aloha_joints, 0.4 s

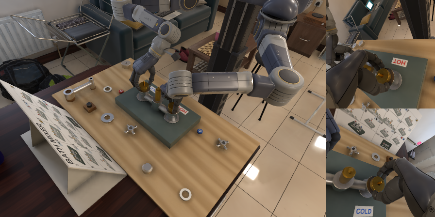R joints 28 83 -93 111 45 -97 98, 469 -85 130, 1 -1 -100, 96 -29 2, 40, tips 15 18 124, 24 73 125, 6 73 125, -10 43 56, -22 41 51. L joints 28 84 -88 68 121 -91 -92, 466 84 129, -1 -1 -100, 67 74 -1, 41, tips 15 -17 125, 24 -72 125, 6 -72 125, -10 -43 56, -22 -42 51. Torso joints 650. Base. Camera 938 414 713, -53 -43 -73, -68 72 7
[0.489, 1.460, -1.535, 1.193, 2.106, -1.585, -1.606, 0.42, 0.015, -0.017, 0.125, 0.024, -0.072, 0.125, 0.006, -0.072, 0.125, -0.010, -0.043, 0.056, -0.022, -0.042, 0.051, 0.480, 1.445, -1.618, 1.934, 0.781, -1.686, 1.716, 0.41, 0.015, 0.018, 0.124, 0.024, 0.073, 0.125, 0.006, 0.073, 0.125, -0.010, 0.043, 0.056, -0.022, 0.041, 0.051, 0.650, 0.000, 0.000, 0.000]

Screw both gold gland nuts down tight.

[0.767, 1.488, -1.611, 1.584, 1.950, -1.052, -0.846, 0.48, 0.015, -0.015, 0.125, 0.024, -0.076, 0.125, 0.006, -0.076, 0.125, -0.009, -0.041, 0.059, -0.022, -0.041, 0.054, 0.797, 1.477, -1.651, 1.975, 0.981, -1.052, 0.837, 0.47, 0.014, 0.016, 0.124, 0.024, 0.076, 0.125, 0.006, 0.076, 0.125, -0.010, 0.041, 0.060, -0.022, 0.041, 0.054, 0.651, 0.000, 0.000, 0.000]
